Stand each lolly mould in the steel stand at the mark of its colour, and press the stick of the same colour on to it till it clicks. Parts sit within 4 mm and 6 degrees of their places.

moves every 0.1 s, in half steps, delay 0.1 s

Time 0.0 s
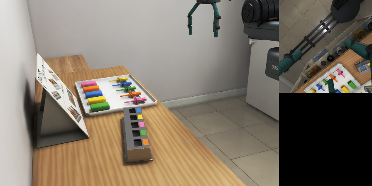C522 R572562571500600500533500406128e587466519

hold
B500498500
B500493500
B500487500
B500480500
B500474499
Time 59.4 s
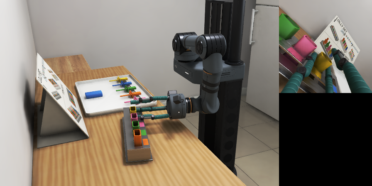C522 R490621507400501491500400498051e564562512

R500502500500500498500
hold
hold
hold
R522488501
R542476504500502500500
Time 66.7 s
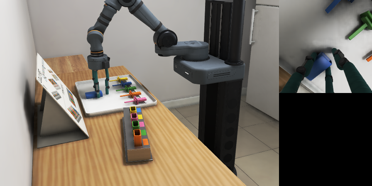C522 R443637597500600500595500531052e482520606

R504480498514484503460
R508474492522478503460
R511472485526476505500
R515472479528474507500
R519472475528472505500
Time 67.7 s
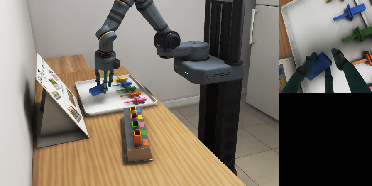C522 R451625588482591538574486566050e498514581

R525482469528474505500
R524484467528474507500
R524484467526474507500
R524484467526472505500
R522484467528472505500
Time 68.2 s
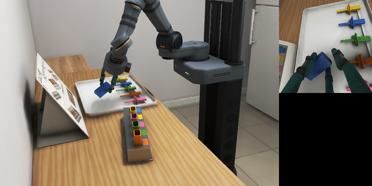C522 R458620579466578553556471578050e507515566

R522486465528474507500
R524488465526474507500
R524486465526474505500
R524486465526474505500
R522488465528474505500
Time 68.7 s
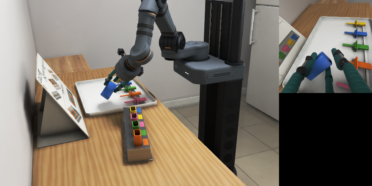C522 R464616569447560560537453580050e517520550

R522488463528474507500
R524488463526472507500
R524488465526472505500
R524488465526474505500
R522488463526474507500
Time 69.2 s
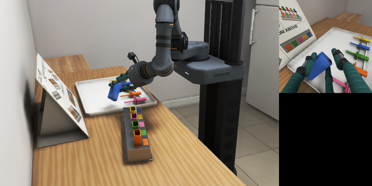C522 R471613559429542557519434573050e529527536

R524490461526472507500
R524490461526474505500
R524490461526474505500
R522490461526474507500
R522492461526472507500
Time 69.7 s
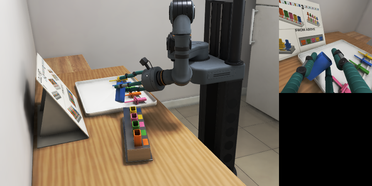C522 R477610549414524545507418557050e542534526

R524492459526472505500
R524492459528474505500
R524492461526474507500
R522494459526472507500
R522494457526472505500
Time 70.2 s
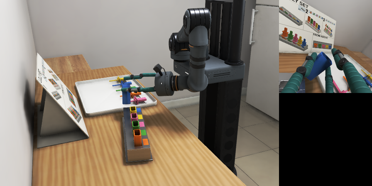C522 R484607537404510525499406535050e556541520

R522494459526474505500
R520496457526474505500
R516500459526472507500
R512502465526474507500
R505504476520478505500
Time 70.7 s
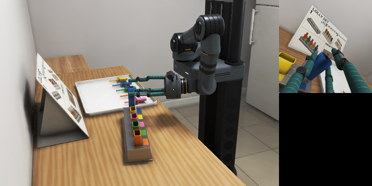C522 R489607526400501501499400510050e565547518

R497506484516484503500
R496504492508492502500
hold
hold
hold
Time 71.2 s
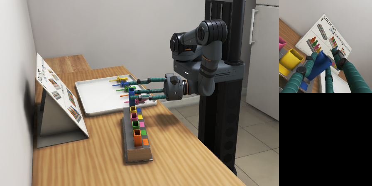C522 R489607523400500491500400500050e565550518

hold
R498504500502498498500
R498510500504498498500
R498516502502500498500
R498520500
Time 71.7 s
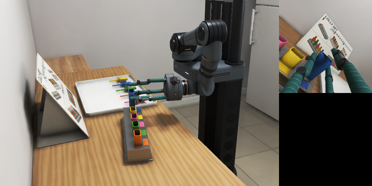C522 R489609523400501490499400499050e565551517

R500524500
R500532500
R500536500
R500536500
R500528500
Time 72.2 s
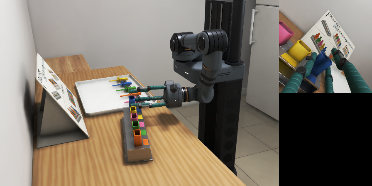C522 R489618523400501490499400499050e566560515

R500520500
R500512500
R500506500
R500504500
hold
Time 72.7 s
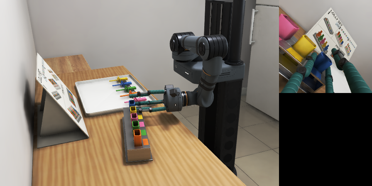C522 R489621523400501490499400499050e566563514

hold
R500500500502500500510
R500500500502500500508
hold
hold
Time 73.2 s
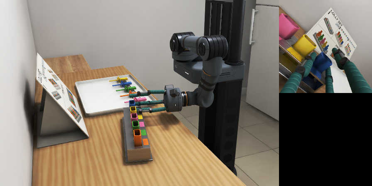C522 R489621523400501490499400498058e566564514

hold
hold
R522490501
R542480504498502500500
R539478510492508498500
R521484515486514497497
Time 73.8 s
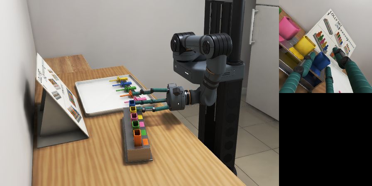C522 R495618524400501491499400500058e573560515

R507488524480522495500
R506492532476526495500
R506494536474528495500
R504496536474528495500
R500498536474528495500
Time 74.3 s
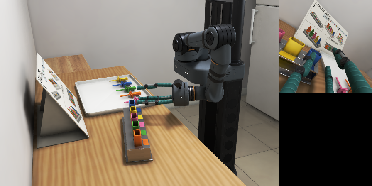C522 R497616532401506512497402521055e571552516

R500500536474528493500
R500500534474528493500
R500502534474528495500
R500502536474528495500
R500502536474528495500
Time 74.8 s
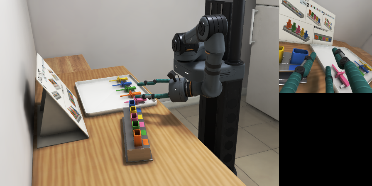C522 R497616541408517535501411546055e563543519

R498502536474528495500
R498504534474528493500
R498504534474528493500
R498504534474528495500
R498504534474528495500
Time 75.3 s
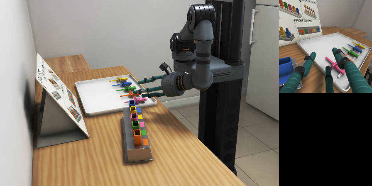C522 R497617551421533551511425566055e552533525

R500506532474526495500
R500506532474526493500
R500504532474528493500
R498506534474528495500
R498506532474528495500
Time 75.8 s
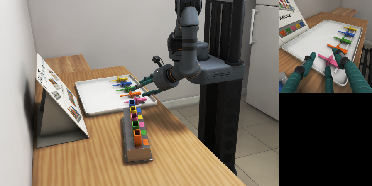C522 R496618560438551559527443578055e541523536

R498506532474528493500
R498506532474528493500
R498506532474526493500
R499506530474526493500
R499506530476528495500
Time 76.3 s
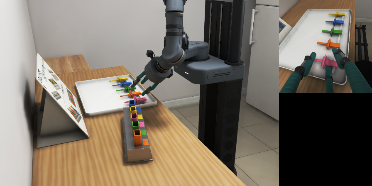C522 R496620569456570557545462581055e531513552

R497506530476528495500
R497506530474528493500e468478580
R497506530472528493500e468480588
R498506532474528493500e470484588
R497506530474528493500e474486585
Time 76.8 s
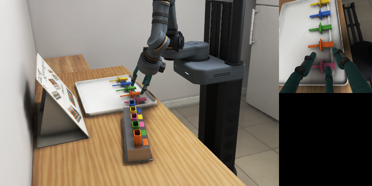C522 R495622577474585547564479574055e523508573

R497508528474526493500e478488587
R497508528474526493500e480490587
R497506528474528493500e484492587
R495506528474528493500e486494585
R495508528474528495500e490496583
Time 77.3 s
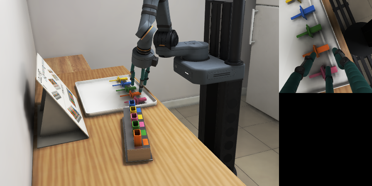C522 R494624585489595529581492558055e518505597

R497508526472528495500e496496580
R497508524472526493500e498498576
R497508520474526493500e497502568
R499508514478522495500e499504554
R498506508484516497500e500504538
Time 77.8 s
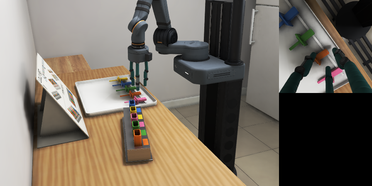C522 R493626591498600506593499537055e518505616

R498504502492508496500
hold
hold
hold
hold
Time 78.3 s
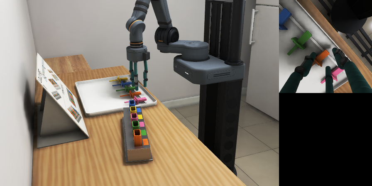C522 R493627592500600501595500532055e517505618

hold
R502514502500500500487
R504530502e488514491
R502536502e483520489
R500532502e483518487
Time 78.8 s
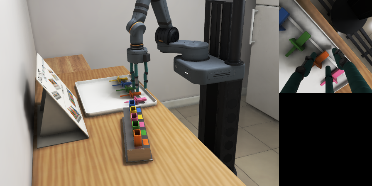C522 R494631592500600501595499532046e515508616

R500524500498500500500e488514491
R500514500e496510500
R500506500
hold
hold
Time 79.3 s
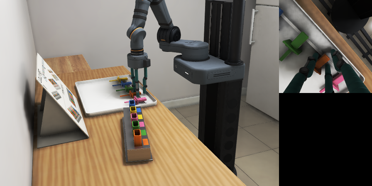C522 R494636592500600500595500532042e513510614

R500500500500500500482
hold
hold
hold
hold
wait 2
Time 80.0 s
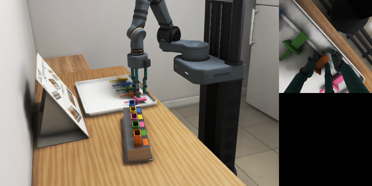C522 R494636592500600500595500532035e513510614

hold
hold
hold
R500486498506494502473
R500470494514486503500
